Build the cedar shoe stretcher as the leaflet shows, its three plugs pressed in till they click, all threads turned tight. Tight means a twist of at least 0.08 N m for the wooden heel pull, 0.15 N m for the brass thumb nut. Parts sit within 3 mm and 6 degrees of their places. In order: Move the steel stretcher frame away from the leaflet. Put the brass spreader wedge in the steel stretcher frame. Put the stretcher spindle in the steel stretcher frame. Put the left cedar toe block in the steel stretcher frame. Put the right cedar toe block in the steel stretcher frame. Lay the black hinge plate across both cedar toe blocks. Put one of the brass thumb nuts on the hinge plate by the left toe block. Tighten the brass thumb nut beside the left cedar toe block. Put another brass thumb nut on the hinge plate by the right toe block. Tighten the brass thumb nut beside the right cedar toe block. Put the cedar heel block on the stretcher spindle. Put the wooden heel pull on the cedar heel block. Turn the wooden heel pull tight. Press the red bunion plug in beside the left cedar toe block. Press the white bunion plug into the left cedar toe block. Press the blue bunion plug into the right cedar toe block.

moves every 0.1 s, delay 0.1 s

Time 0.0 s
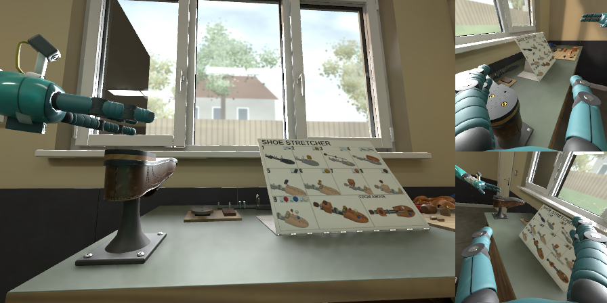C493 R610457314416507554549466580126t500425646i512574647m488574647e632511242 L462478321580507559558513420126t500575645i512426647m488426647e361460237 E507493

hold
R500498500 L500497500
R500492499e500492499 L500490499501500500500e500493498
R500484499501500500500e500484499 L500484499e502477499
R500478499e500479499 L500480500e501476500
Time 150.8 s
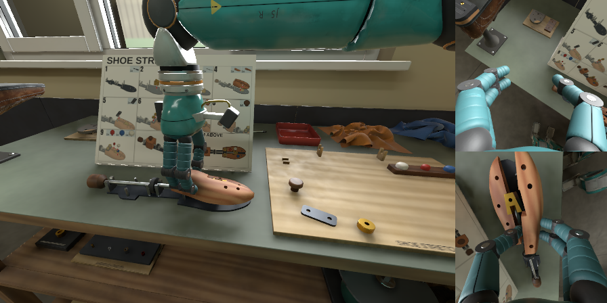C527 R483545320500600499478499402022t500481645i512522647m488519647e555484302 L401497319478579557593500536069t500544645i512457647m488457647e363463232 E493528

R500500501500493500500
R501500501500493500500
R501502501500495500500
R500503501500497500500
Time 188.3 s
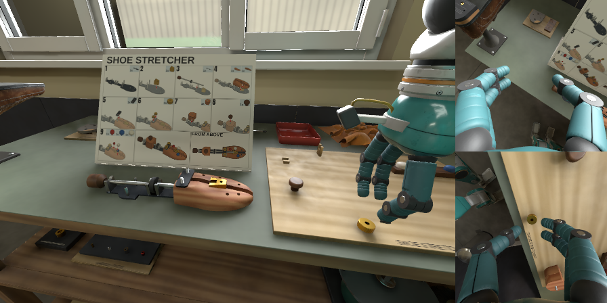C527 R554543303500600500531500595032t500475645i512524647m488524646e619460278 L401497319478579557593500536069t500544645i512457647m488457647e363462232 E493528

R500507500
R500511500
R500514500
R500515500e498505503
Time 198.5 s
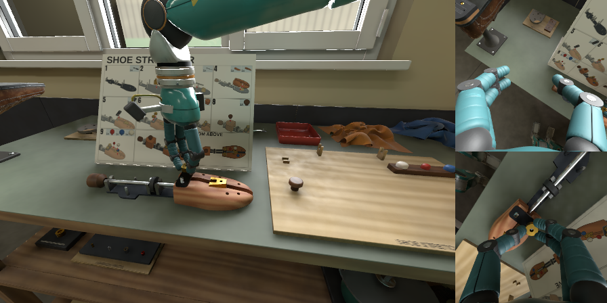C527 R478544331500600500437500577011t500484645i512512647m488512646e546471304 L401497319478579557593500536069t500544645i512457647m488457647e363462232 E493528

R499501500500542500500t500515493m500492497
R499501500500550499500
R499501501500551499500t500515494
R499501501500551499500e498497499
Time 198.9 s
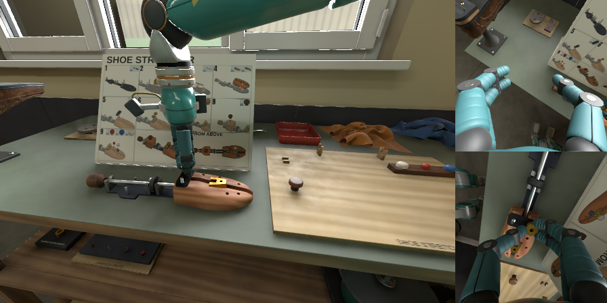C527 R478544331500600500490500600010t500485645i512511647m488512645e546471304 L401497319478579557593500536069t500544645i512457647m488457647e363462232 E493528

R499501501500552500500
R499501501500551500500
R499501501500550499500
R499501502500550499500
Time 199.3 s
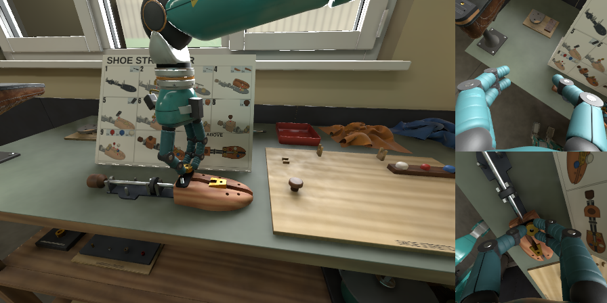C527 R478545331500600500563500578010t500485645i512511647m488512646e546471304 L401497319478579557593500536069t500544645i512457647m488457647e363463232 E493528

R499501502500551499500
R499501502500551500500
R499501502500550500500
R500501502500550499500
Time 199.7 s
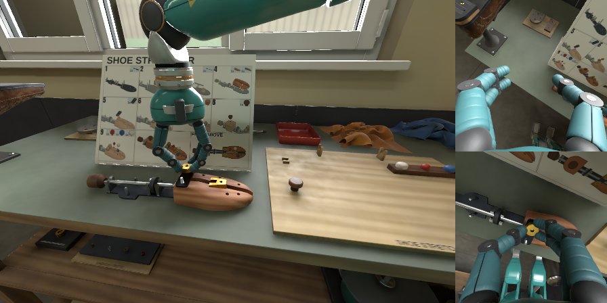C527 R478545331500600500597500522010t500485645i512512647m488513646e545471304 L401497319478579558593500536069t500544645i512457647m488457647e363463232 E493528

R500501502500551499500
R500502502500551500500
R500502502500551500500t500513494i500487494m500490496
R501501502500551499500
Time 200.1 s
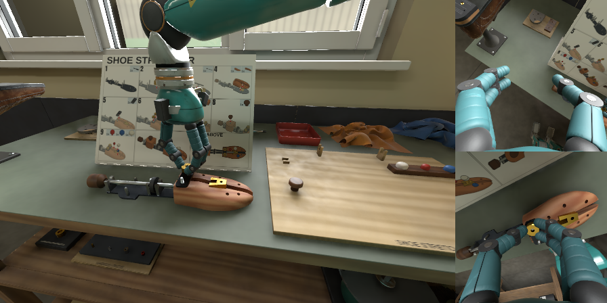C527 R478545332500600500580500441010t500486645i512512647m488514646e545471304 L401497319478579558593500536069t500544645i512457647m488457647e363462232 E493528

R501501501500550499500
R501501501500551499500
R501501501500550500500
R501501501500551500500
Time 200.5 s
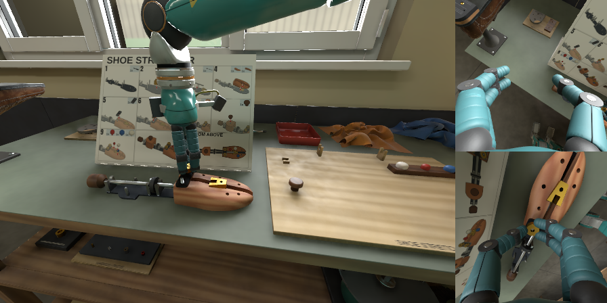C527 R478545332500600500527500404010t500486645i512512647m488513646e545471304 L401497319478579557593500536069t500544645i512457647m488457647e363462232 E493528

R501501501500551499500
R500502500500551499500
R500501500500551499500
R500501500500551499500
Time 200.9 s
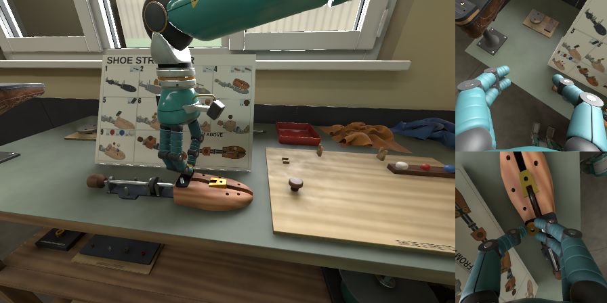C527 R479545332500600500444500417010t500486645i512512647m488513646e546470304 L401497319478579558593500536069t500544645i512457647m488457647e363462232 E493528

R500501500500550499500
R500501500500550500500
R500501500500548500500
R500501501500530500500
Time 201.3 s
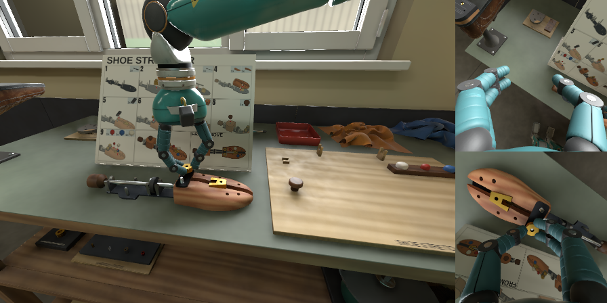C527 R479545331500600500402500478010t500485645i512512646m488513645e546470304 L401497319478579558593500536069t500544645i512457647m488457647e363462232 E493528

hold
hold
R500501501500500500500i500488495m500492497
hold
Rt500510496i500491497m500494498
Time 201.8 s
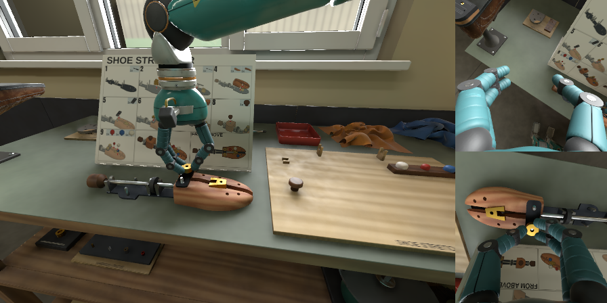C527 R479545331500600500400500496011t500485645i512513647m488513646e546470304 L401497319478579558593500536069t500544645i512457647m488457647e363462232 E493528

Rt500504499i500497499m500498499
Rt500499500i500501500m500501500
Rt500498500i500502500m500502500
Rt500497500i500503500m500503500
Rt500496500i500504500m500504500
R500501500
Rt500499500i500503500m500502500
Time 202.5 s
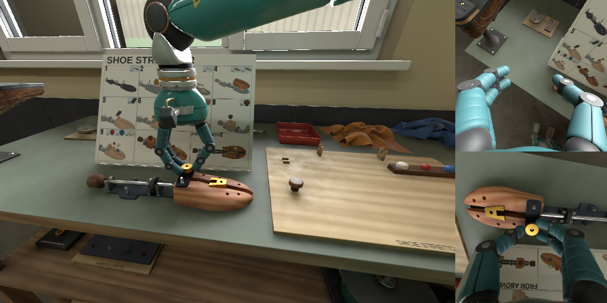C527 R479545331500600500400500496019t500481645i512517647m488517646e546470304 L401497319478579557593500536069t500544645i512457647m488457647e363462232 E493528

Ri500503500
Rt500499500m500502501
R500499500
R500495500i500501500
R500492501500496500500m500501500
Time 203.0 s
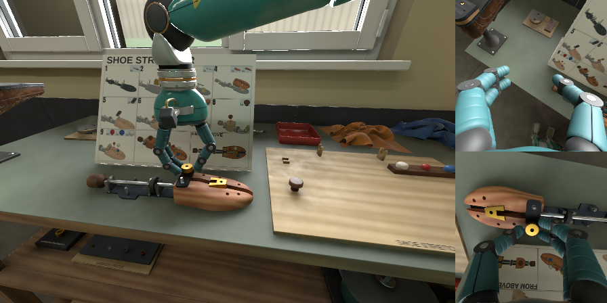C527 R479544331500600500400500495023t500479645i512520647m488519646e546470304 L401497319478579557593500536069t500544645i512457647m488457647e363462232 E493528

R500494501500478500500m500501500
R500498501500458500500
R499500501500449501500
R499500501500446501500
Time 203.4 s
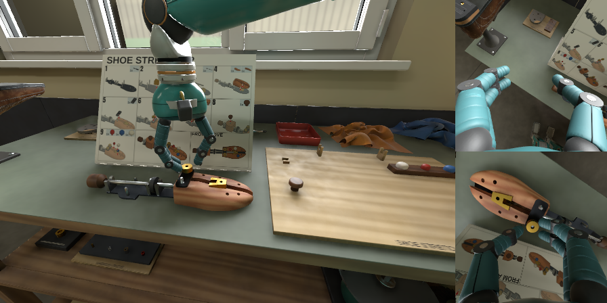C527 R479543332500600500416500446024t500479645i512520647m488520646e546470304 L401497319478579557593500536069t500544645i512457647m488457647e363462232 E493528

R499500501500446501500
R499500500500446501500
R499500500500447501500
R499500500500447501500
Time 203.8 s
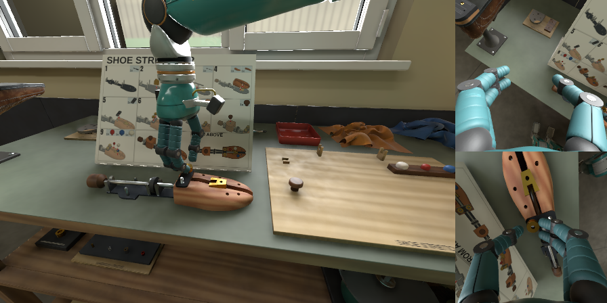C527 R478543332500600500481500402024t500479645i512520647m488520646e546470304 L401497319478579557593500536069t500544645i512457647m488457647e363462232 E493528

R499500500500446500500
R499500500500447500500
R499500500500447501500
R500500499500447501500
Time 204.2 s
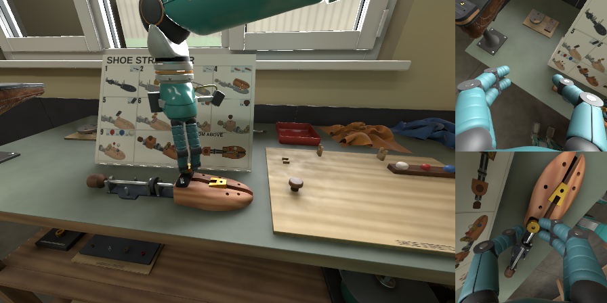C527 R478543332500600500558500419024t500479645i512520647m488520646e545470304 L401497319478579557593500536069t500544645i512457647m488457647e363462232 E493528

R500500499500447501500
R500500499500447501500
R500501499500447501500
R500501499500447501500
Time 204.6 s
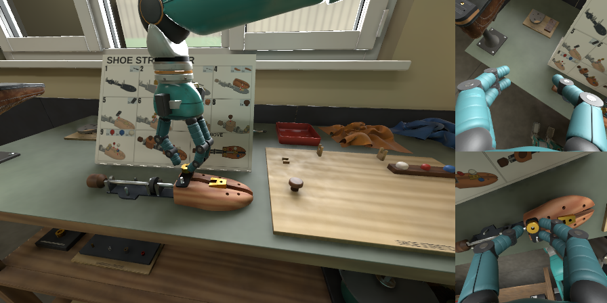C527 R478543331500600500599500486024t500479645i512520647m488520646e545471304 L401497319478579557593500536069t500544645i512457647m488457647e363462232 E493528

R500500500500447501500
R500500500500447501500
R501500499500447501500
R501500499500447501500
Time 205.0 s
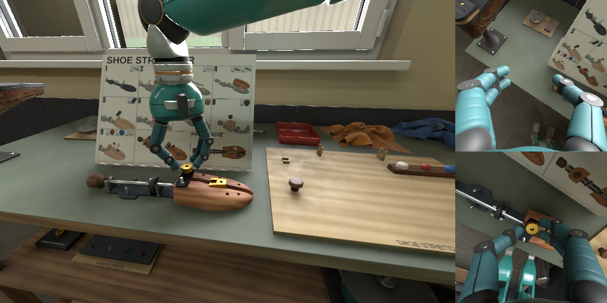C527 R478543331500600500579500561024t500479645i512520647m488520646e546471304 L401497319478579557593500536069t500544645i512457647m488457647e363462232 E493528

R501500499500446501500
R500500499500447501500
R500500500500447501500
R501500500500446501500
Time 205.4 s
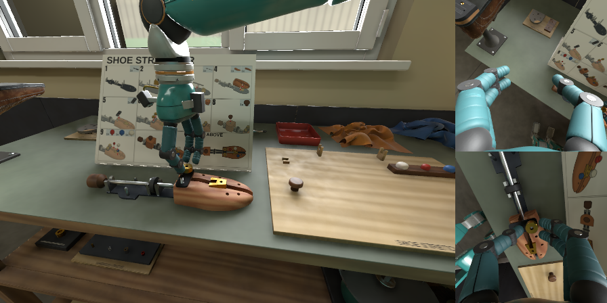C527 R478543331500600500511500599024t500479645i512520647m488520646e546471304 L401497319478579557593500536069t500544645i512457647m488457647e363462232 E493528

R501500500500446501500
R501500500500447501500
R501500500500447500500
R501500501500450500500
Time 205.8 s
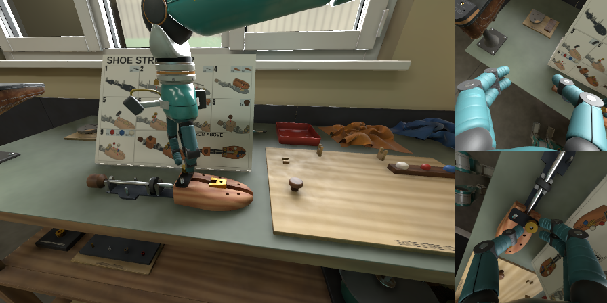C527 R479543331500600500435500576024t500479645i512520647m488520646e547471304 L401497319478579557593500536069t500544645i512457647m488457647e363462232 E493528

R500500501500469500500
hold
hold
R500500500500500500500
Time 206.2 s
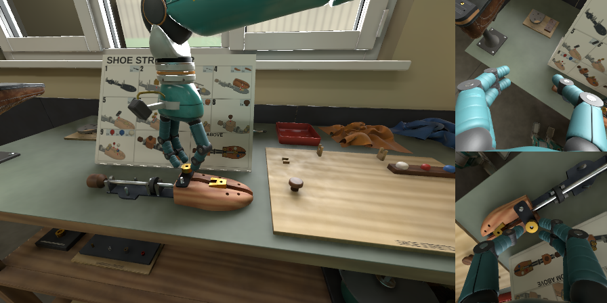C527 R479543331500600500417500556024t500479645i512520647m488520646e547471304 L401497319478579557593500536069t500544645i512457647m488457647e363462232 E493528

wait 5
R500503499
R500506499t500504500i500495500m500496500
Ri500494500
Rt500504500m500495500
Rt500504500i500494500m500495500
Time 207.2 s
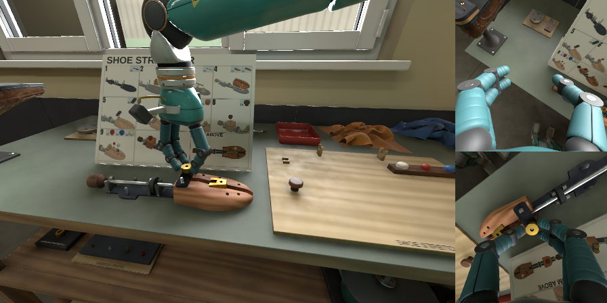C527 R479545331500600500417500556017t500482645i512516647m488517646e546472304 L401497319478579557593500536069t500544645i512457647m488457647e363462232 E493528

Rt500505500i500494500m500495500
Rt500499500i500499499m500495500
Rt500503498i500496498m500498499
Rt500509496i500492496m500495497
Rt500513495i500490496m500493496
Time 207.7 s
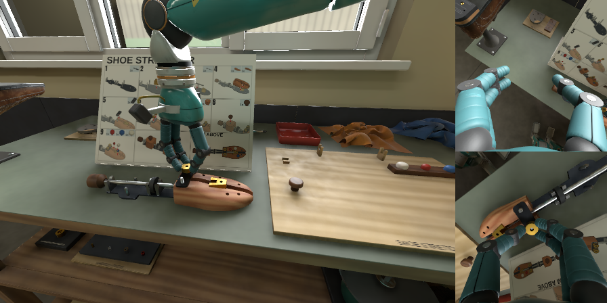C527 R479545331500600500417500556013t500483645i512514647m488513646e546472304 L401497319478579557593500536069t500544645i512457647m488457647e363462232 E493528

Rt500510496i500492497m500494497
R500500500500504500500i500492497m500495498
R500500500500522500500
R500500499500542500500i500491497m500494498
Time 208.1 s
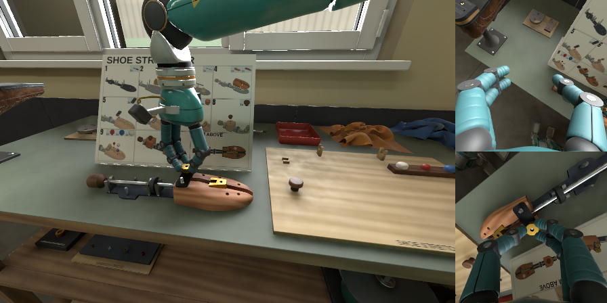C527 R479545331500600500426500567011t500485645i512513646m488513646e547472304 L401497319478579558593500536069t500544645i512457647m488457647e363462232 E493528

R499500499500551499500t500509496e499496500
R499500500500554499500t500510496m500493498
R499500500500553499500t500512495i500490496m500492497
R499500500500554500500i500489496
